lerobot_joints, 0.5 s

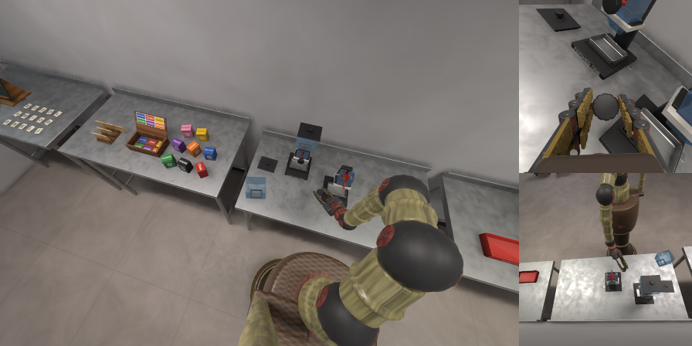R joints 18 36 74 69 -49 -53 -26, 585 -1 873, 69 41 -59, 68 -63 36, 39. Torso joints 454. Base. Camera 41 209 1928, 47 15 -87, 29 -96 0
{"j1.pos": 17.8, "j2.pos": 35.6, "j3.pos": 74.5, "j4.pos": 68.7, "j5.pos": -49.0, "j6.pos": -53.1, "j7.pos": -25.8, "grip.pos": 30, "t1.pos": 454.0, "forward.pos": 0.0, "left.pos": 0.0, "turn_left.pos": 0.0}

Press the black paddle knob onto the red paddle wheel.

{"j1.pos": 33.2, "j2.pos": 45.0, "j3.pos": 81.0, "j4.pos": 55.5, "j5.pos": -63.5, "j6.pos": -78.4, "j7.pos": -55.4, "grip.pos": 23, "t1.pos": 453.9, "forward.pos": 0.1, "left.pos": 0.3, "turn_left.pos": 0.0}
